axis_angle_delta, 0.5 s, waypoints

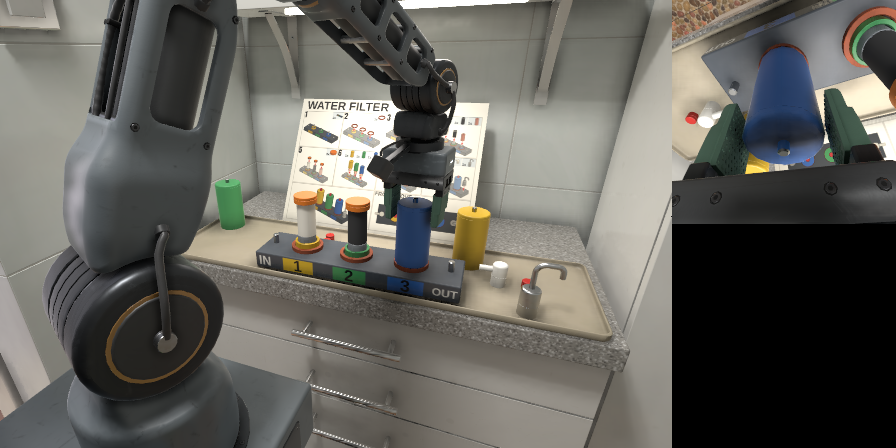R 439 -172 132, 0 0 -100, 17 99 0, 63. Camera -133 -261 364, 85 33 -40, 36 -93 -2

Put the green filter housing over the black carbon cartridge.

position: 1.2 4.8 6.9; rotation: 0.00 -0.01 1.00 20.0; gripper: 6.8
